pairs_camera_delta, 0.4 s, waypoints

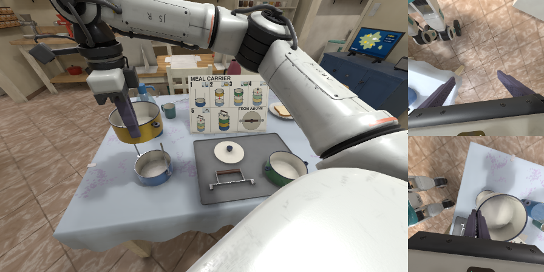R -183 -12 393, 0 74 67, -27 -64 72, 4. L -519 263 153, 0 74 67, -80 40 -45, 128. Base. Head -37 42. Camera 1306, 0 -74 -67

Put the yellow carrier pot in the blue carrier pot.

R: position x=-1 y=+85 z=+74 rotation rx=+0.0 ry=+0.0 rz=+0.6 grip=-3 | L: position x=+0 y=+0 z=+0 | base forward=+0 left=+0 turn_left=+0.0 | head pan=+0.1 tilt=+0.0
